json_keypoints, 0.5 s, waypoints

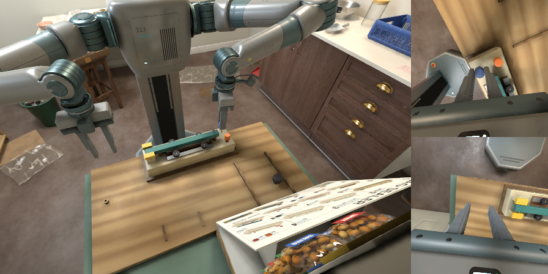R 476 -279 172, 0 0 -100, 0 100 0, 46. L 450 148 122, 0 0 -100, 96 -29 0, 25. Base. Camera 982 -131 688, -63 25 -73, 36 93 0
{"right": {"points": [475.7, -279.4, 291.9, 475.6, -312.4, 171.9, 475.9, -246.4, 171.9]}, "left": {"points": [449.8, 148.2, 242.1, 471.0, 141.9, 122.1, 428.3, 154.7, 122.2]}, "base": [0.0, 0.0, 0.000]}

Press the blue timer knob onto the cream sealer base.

{"right": {"points": [475.3, -279.3, 292.1, 475.2, -312.3, 172.1, 475.5, -246.3, 172.1]}, "left": {"points": [449.5, 148.4, 226.0, 459.3, 145.4, 106.0, 440.1, 151.2, 106.0]}}
